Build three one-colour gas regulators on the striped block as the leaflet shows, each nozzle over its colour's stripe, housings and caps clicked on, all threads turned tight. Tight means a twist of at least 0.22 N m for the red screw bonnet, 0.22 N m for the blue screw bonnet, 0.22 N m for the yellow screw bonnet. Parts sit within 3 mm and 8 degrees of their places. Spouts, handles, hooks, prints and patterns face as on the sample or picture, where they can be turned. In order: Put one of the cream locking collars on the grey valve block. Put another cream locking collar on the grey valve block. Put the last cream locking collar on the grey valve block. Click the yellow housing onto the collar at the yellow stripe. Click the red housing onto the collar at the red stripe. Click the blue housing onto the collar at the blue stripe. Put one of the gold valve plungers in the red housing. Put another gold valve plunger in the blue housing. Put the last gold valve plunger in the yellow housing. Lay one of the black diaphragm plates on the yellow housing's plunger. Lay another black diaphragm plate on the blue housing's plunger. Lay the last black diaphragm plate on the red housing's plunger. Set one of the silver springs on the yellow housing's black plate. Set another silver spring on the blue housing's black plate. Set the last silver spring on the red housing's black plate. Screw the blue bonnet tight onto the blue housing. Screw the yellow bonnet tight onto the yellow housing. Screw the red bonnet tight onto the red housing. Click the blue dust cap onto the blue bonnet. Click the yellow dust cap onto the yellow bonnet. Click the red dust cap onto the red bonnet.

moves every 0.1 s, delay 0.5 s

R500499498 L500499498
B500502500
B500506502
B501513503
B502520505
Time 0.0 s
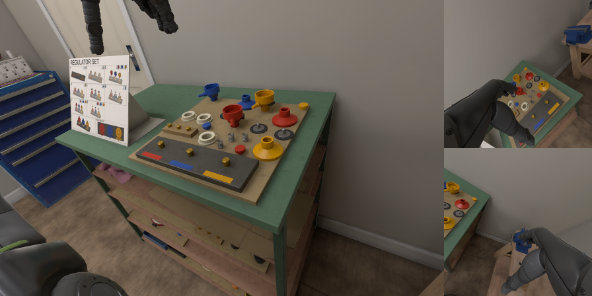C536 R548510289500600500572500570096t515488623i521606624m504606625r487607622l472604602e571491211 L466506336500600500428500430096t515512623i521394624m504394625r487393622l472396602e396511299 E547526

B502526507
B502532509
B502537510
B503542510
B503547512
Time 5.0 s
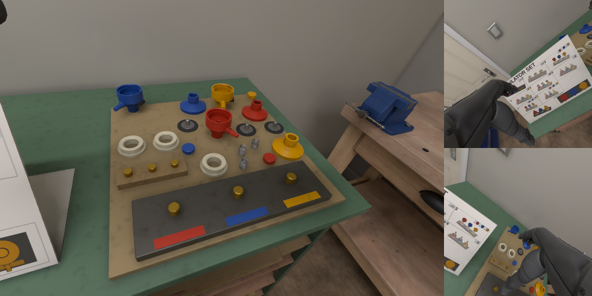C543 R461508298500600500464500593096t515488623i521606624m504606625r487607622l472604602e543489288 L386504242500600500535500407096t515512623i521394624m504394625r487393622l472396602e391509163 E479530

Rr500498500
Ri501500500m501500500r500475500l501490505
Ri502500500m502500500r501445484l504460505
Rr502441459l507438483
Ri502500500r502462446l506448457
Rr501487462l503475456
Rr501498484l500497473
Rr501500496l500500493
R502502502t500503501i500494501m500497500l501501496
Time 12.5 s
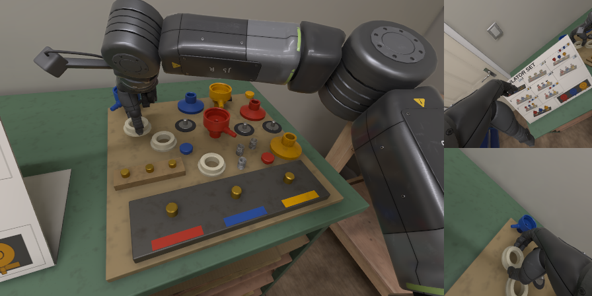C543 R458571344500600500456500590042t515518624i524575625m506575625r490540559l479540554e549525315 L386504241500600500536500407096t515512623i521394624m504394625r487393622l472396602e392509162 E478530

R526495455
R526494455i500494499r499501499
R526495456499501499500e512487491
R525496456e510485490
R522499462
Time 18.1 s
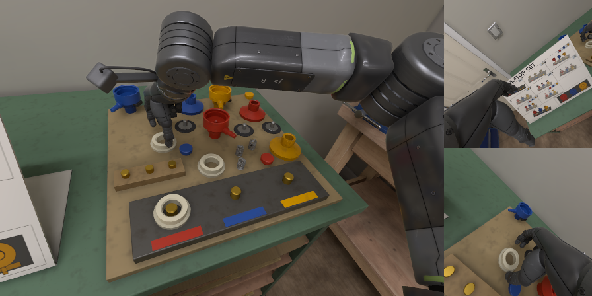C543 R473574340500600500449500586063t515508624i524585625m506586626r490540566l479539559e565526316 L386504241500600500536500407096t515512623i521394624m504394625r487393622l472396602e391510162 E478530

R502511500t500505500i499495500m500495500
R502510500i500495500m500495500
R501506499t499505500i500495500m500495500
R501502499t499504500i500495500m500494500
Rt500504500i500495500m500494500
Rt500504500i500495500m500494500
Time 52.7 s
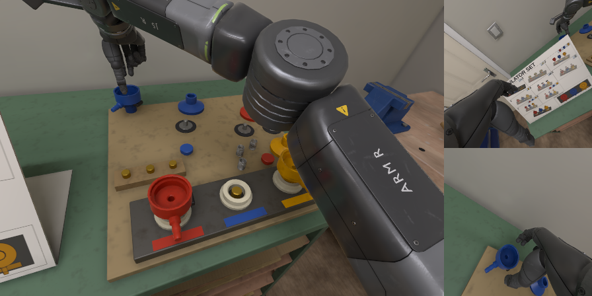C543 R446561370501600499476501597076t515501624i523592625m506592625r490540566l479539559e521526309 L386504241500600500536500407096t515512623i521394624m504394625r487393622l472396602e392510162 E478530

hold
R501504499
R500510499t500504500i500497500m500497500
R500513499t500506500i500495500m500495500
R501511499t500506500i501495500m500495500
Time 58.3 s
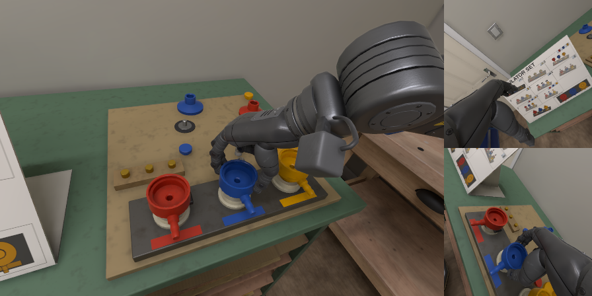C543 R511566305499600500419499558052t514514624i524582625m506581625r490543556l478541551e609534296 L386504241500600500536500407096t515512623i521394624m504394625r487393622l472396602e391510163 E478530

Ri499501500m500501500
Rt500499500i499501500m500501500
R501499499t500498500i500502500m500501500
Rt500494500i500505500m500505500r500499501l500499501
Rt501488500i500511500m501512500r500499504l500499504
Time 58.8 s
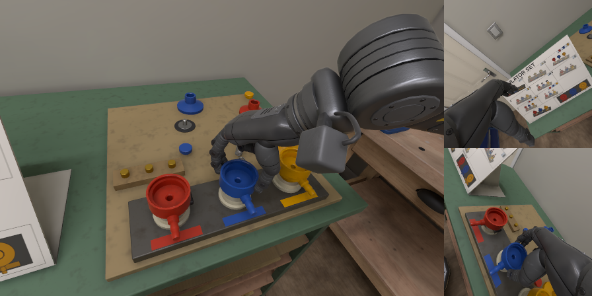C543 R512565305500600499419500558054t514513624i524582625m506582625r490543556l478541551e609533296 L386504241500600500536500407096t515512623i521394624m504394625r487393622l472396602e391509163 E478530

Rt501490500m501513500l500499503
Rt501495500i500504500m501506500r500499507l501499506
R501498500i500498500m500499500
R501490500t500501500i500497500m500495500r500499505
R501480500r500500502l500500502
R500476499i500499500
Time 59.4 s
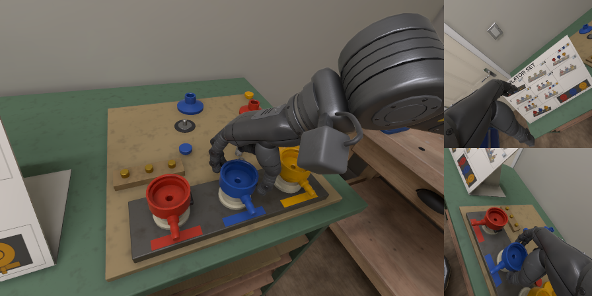C543 R512565304500600499419501558069t514506624i524590625m506589625r490542558l478541553e609533296 L386504241500600500536500407096t515512623i521394624m504394625r487393622l472396602e391509163 E478530

R500478499
R500486500
R501494500
hold
hold
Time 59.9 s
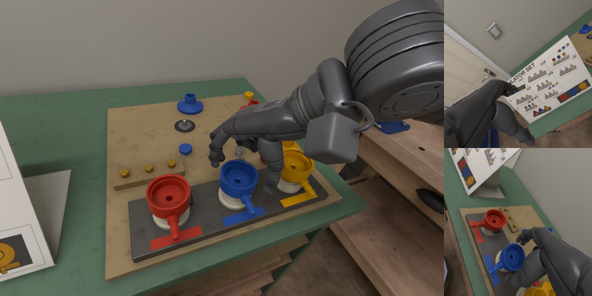C543 R512561305500600499419500558076t515501624i523592625m506593625r490540565l479540559e609532296 L386504241500600500536500407096t515512623i521394624m504394625r487393622l472396602e391509163 E478530

hold
hold
R500500500
hold
R500500500
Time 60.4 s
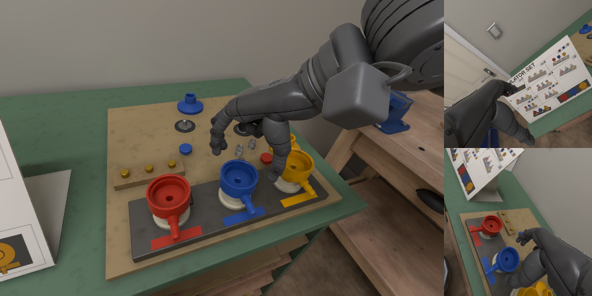C543 R512555304500600499419500558076t515501624i523592625m506592625r490541566l479540559e607530296 L386504241500600500536500407096t515512623i521394624m504394625r487393622l472396602e391509163 E478530

Re500497498
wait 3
Rm500499500
Rt500497500i498504500m499488499
Rt500492500i495509500m498468484
Rt500488500i493512499m499456462
Rt501490499i494509498m501466457
hold
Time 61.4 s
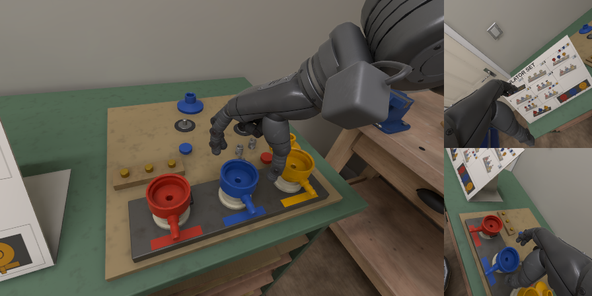C543 R512555304500600499419501558076t515501624i523592625m506592625r490541566l479540559e608529296 L386504241500600500536500407096t515512623i521394624m504394625r487393622l472396602e391509162 E478530

hold
Rm500499494
Rt500499500m500500495
hold
hold
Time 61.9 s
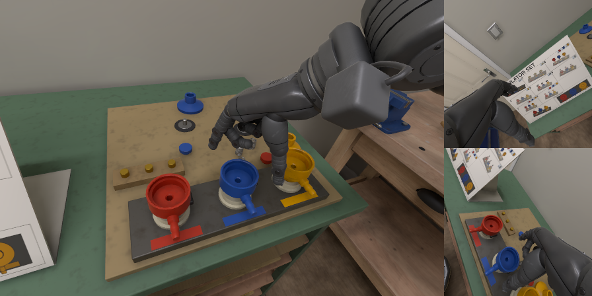C543 R512555304500600499419501558071t515490624i517604624m505547591r490541566l479540559e608529296 L386504241500600500536500407096t515512623i521394624m504394625r487393622l472396602e391509162 E478530

hold
hold
hold
hold
hold
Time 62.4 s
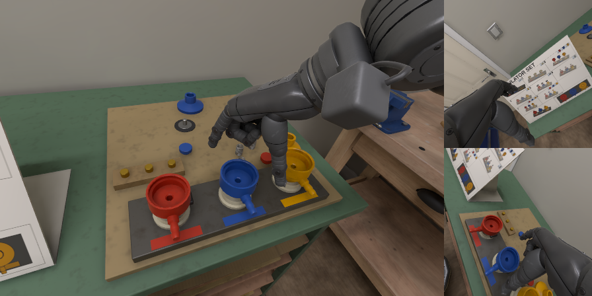C543 R512555304500600499419501558072t515488623i515606624m506544574r490541566l479540559e608529296 L386504241500600500536500407096t515512623i521394624m504394625r487393622l472396602e391509163 E478530

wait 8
R501496500t500503501i500494502
R499493501t500509502i500487502
R489489503500502500500t500513501i500483501
R476488507500505500500t499512500
R463492511500507500500t499510500i499490500
R454497514500509500500t500511500i500488500e455475519
R450500515501509500500t500513500i500487500e449475517
R451501514501509500500t500511500i500488500e449480515
R452507514501509500500t500510500i500488500e450485513
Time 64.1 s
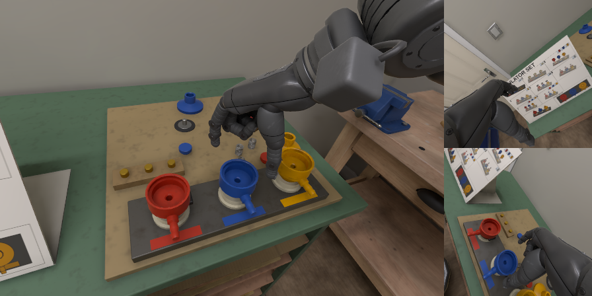C543 R509552305500600499420501560053t516498625i516590625m506544574r490541566l479540559e605527297 L386504241500600500536500407096t515512623i521394624m504394625r487393622l472396602e391509163 E478530

R456515513501510501500t500509500i500490500
R467528510501510501500t500509500i500495500
R479537507501510501500t500510500i500497500
R491536503500508501500t501509498i501489497m500500499l500500499
R498528500500505501500t500501500i500498500m500501500l500499500
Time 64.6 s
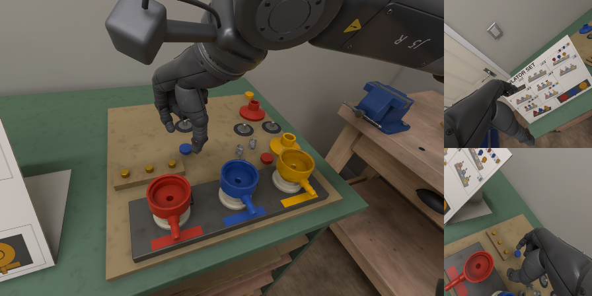C543 R485552313501600499430501571028t515515625i515573625m506543574r490541566l479540559e583516306 L386504241500600500536500407096t515512623i521394624m504394625r487393622l472396602e391509163 E478530

R501517499t500504499i500497499m500501500
R501509499t501515496i502488496m500500498r500500498l501500499
R501503500t500501500i499503500m500499500r500500501l501500500
R501501500i499506502r500500501
Rl500500501
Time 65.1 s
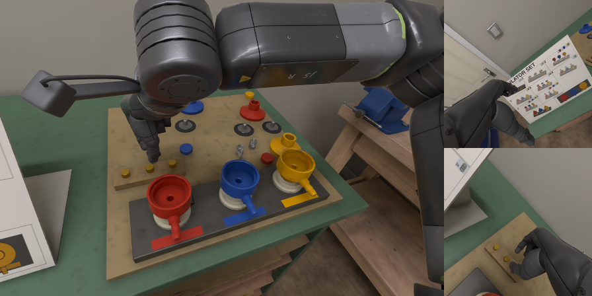C543 R472567317500600499442501581008t515529624i516560624m506543574r490541566l478539559e566516311 L386504241500600500536500407096t515512623i521394624m504394625r487393622l472396602e392509162 E478530

hold
hold
hold
hold
hold
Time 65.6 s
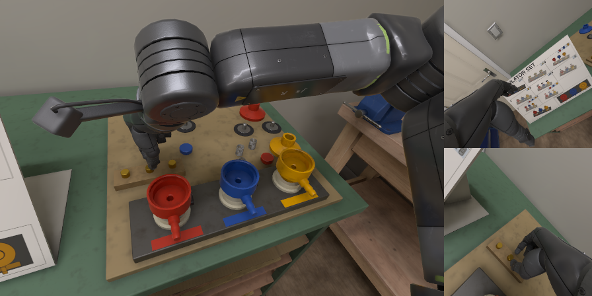C543 R472571317500600500443500582007t515531624i515562625m506543574r490540566l479539559e565518312 L386504241500600500536500407096t515512623i521394624m504394625r487393622l472396602e392509162 E478530

R502498499
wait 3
R501504499
R500510498t500502500i500497500
R500513498t500505500i500494500
R501511499e497502501
R501506499t500504500i500498500
R501502499t500499500i501497499
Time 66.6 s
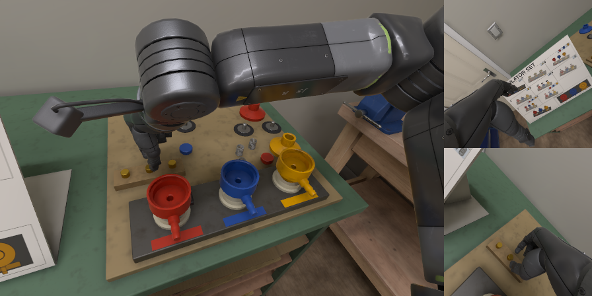C543 R472571317500600500443500582009t515529624i515564626m506543574r490541566l479539560e565518312 L386504241500600500536500407096t515512623i521394624m504394625r487393622l472396602e391509162 E478530

Rt500504499i501493498m500500499r500500499l500500499
Rt501508498i502489497m500500497r500500497l501500497
hold
Rm500500497r500500497
Rm500500497r500500497l501500497
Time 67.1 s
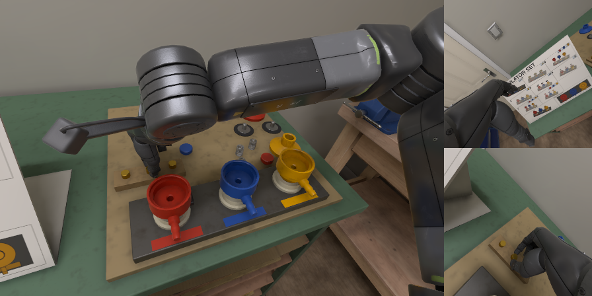C543 R472576316500600500443500582004t515533624i515560626m506543574r490541566l479539560e564519313 L386504241500600500536500407096t515512623i521394624m504394625r487393622l472396602e391509162 E478530

Rm500500497
Rm500500497r500500497
R501495499m500500497r500500497l500500498
R501486499
R502473498501501500500t501509497m500500497r500501497l500501498
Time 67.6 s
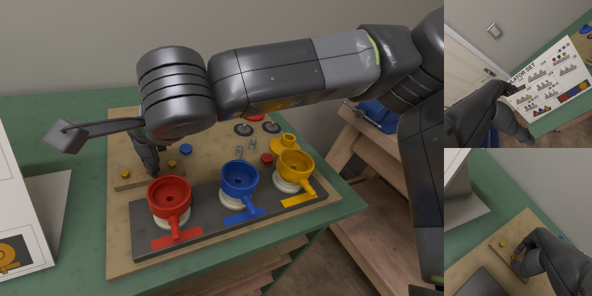C543 R472576316500600500443500582003t515533624i516558626m506543571r490540563l479539557e564519313 L386504241500600500536500407096t515512623i521394624m504394625r487393622l472396602e391509162 E478530

R503463497
R508458489
R517460477t501508498m500501498r499501499l500501499
R525469464500501500500e518480484
R530481456e521481483
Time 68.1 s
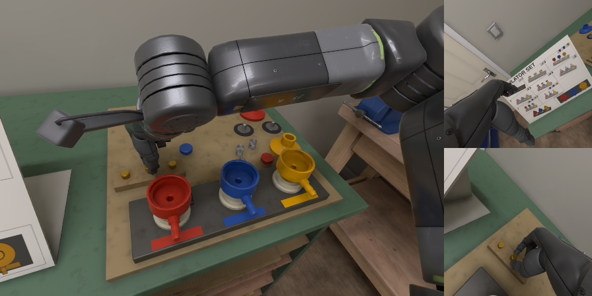C543 R472573316500600500443500582003t515533624i516558626m506544566r491540559l479539553e564519312 L386504241500600500536500407096t515512623i521394624m504394625r487393622l472396602e391509162 E478530

R528496460r500501499l500501499
R520510472
R511515485
R504512494
R502506499
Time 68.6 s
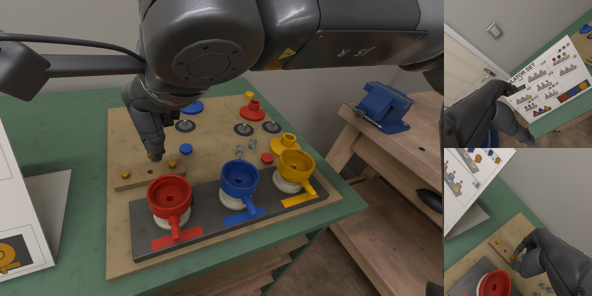C543 R479555305500600501444499583003t515533624i516558626m507545563r490542557l479541551e569510307 L386504241500600500536500407096t515512623i521394624m504394625r487393622l472396602e392509162 E478530

hold
R501500500
hold
Rt502509497i501492497r500501500
hold
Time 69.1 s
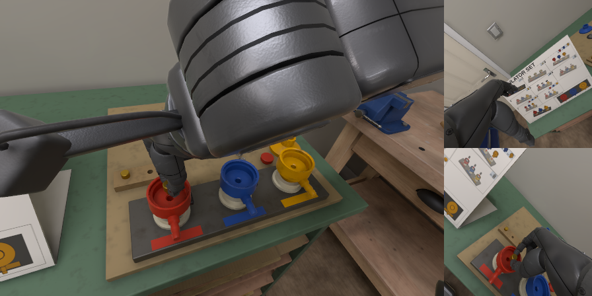C543 R486559295500600501444500583003t515533624i516558626m507545563r490542556l478542551e574508304 L386504241500600500536500407096t515512623i521394624m504394625r487393622l472396602e391509162 E478530

hold
R502503499
R502508499
R501510499
R501508499
hold
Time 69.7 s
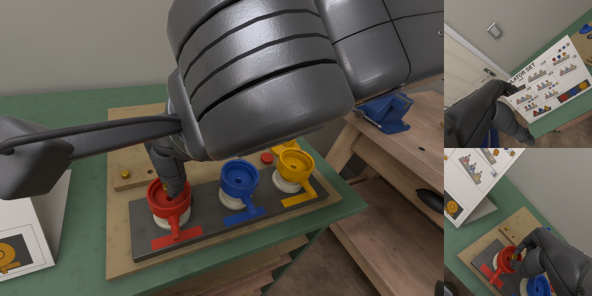C543 R486560295500600500444500583003t516533624i516558626m507545563r490543556l478542551e574508304 L386504241500600500536500407096t515512623i521394624m504394625r487393622l472396602e391509163 E478530

R502502499
hold
hold
R502498499
R502495499
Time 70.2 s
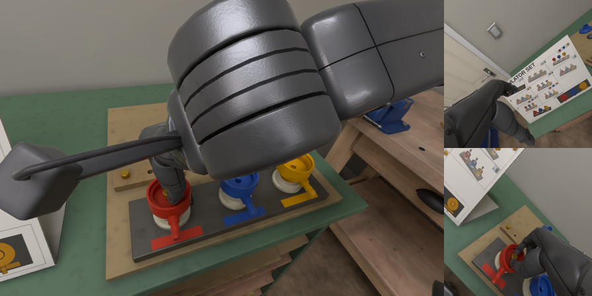C543 R485563295500600501444500583003t516534624i516559626m507545563r490543556l478542551e573509305 L386504241500600500536500407096t515512623i521394624m504394625r487393622l472396602e391509163 E478530

R502498499
R501503499
hold
R502502500t500507498
hold
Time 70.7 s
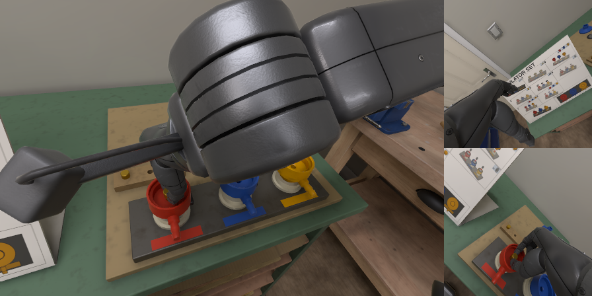C543 R486563295500600501444500583003t516534624i516559626m507545563r490543556l478542551e573509305 L386504241500600500536500407096t515512623i521394624m504394625r487393622l472396602e391509163 E478530

R502501499
hold
R502499499
R502495499
R501495499
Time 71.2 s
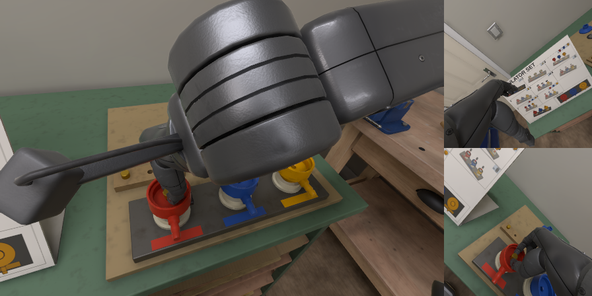C543 R486563295500600501444499583003t516534624i516559626m507545563r490543556l478542551e573509305 L386504241500600500536500407096t515512623i521394624m504394625r487393622l472396602e391509162 E478530

R500497500
R500501501
R501504501e500499499
R501504500
hold
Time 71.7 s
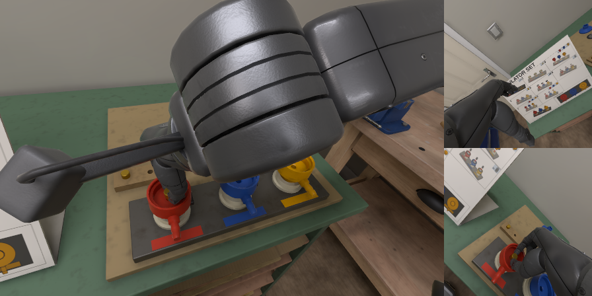C543 R486563295500600500444500583003t516534624i516559626m507545563r490543556l478542551e573509305 L386504241500600500536500407096t515512623i521394624m504394625r487393622l472396602e391509162 E478530

R501500500
hold
hold
R501499500500502500500t500504499i501495499
R501499500500504500500t499500500i500499500
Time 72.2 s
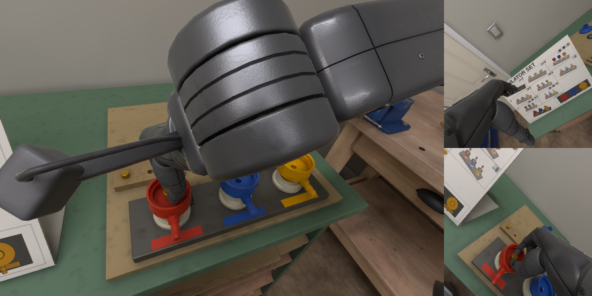C543 R486563295500600500444500583003t516534624i516559626m507545563r490543556l478542551e573509305 L386504241500600500536500407096t515512623i521394624m504394625r487393622l472396602e391509163 E478530

Rt500499500i500501500
Rt500498500i499502500
Rt501498500i500502500
Rt501497500i500503500
Rt500495500i500506499m500500502r500498503l500499503
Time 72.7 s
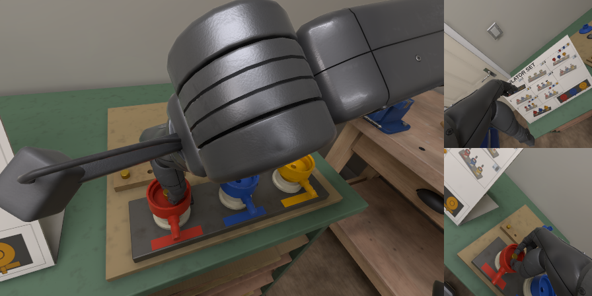C543 R485564295500600500445500583003t516534624i516559626m507545563r490543556l478542551e573509305 L386504241500600500536500407096t515512623i521394624m504394625r487393622l472396602e391509163 E478530

R501497499t499496500m500499507r500497504
R501488499t499496501i499506500m500500506r500498506l501498506
R499479501t499497501i499504501m500499509r500499508l501498507
R490479508t500504500i500496500m500500505r500500505l501499505
R478486517t500510498i501490498m499500500r500501500l500501500
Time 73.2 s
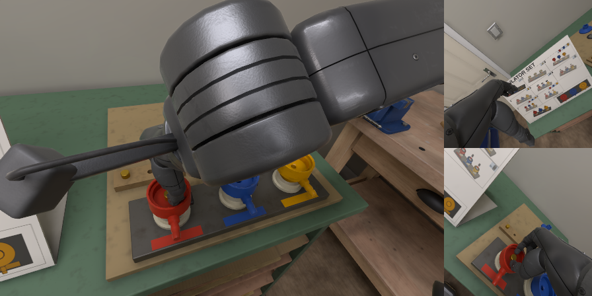C543 R485564295500600500447500585008t516531624i516562626m507545563r490543556l478542551e572508305 L386504241500600500536500407096t515512623i521394624m504394625r487393622l472396602e391509163 E478530

R466495527499499500500t500501500i500499500m500500501r500500501l500500501
R460504532i499502501e468505509
R460515531m500500502
R465524527501499501500m500500501
R479530517
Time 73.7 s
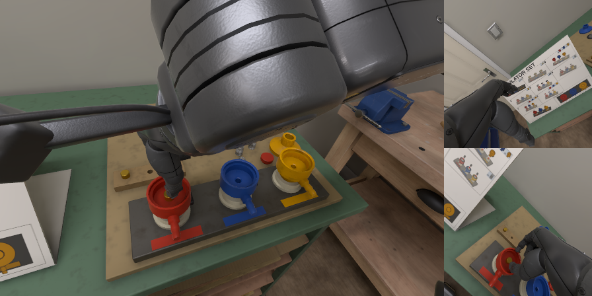C543 R484557296500600501447500585012t515528624i515566625m507543573r490540565l479539559e571506304 L386504241500600500536500407096t515512623i521394624m504394625r487393622l472396602e391509163 E478530

R492529507
R499520501
R501511499
hold
R501501499
